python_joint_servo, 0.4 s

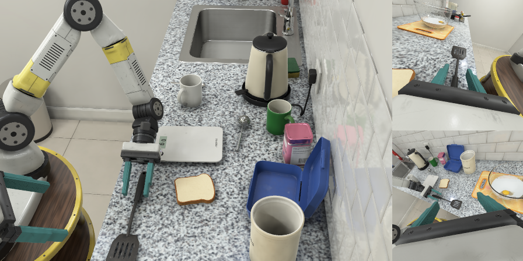R joints 27 -20 -14 117 37 74 98, 401 -272 1258, 55 48 -68, 56 -82 -13, 110. L joints 35 35 17 127 54 58 26, 460 53 955, 0 -92 -40, -100 0 0, 50. Camera 762 -798 1929, -11 75 -65, 99 11 -3
right.servo_j([0.474, -0.356, -0.237, 2.041, 0.640, 1.283, 1.705])
right.gripper.move(0.110)
left.servo_j([0.604, 0.613, 0.296, 2.210, 0.938, 1.010, 0.448])
left.gripper.move(0.050)

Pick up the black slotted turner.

left.servo_j([0.593, 0.683, 0.295, 2.211, 0.958, 0.951, 0.390])
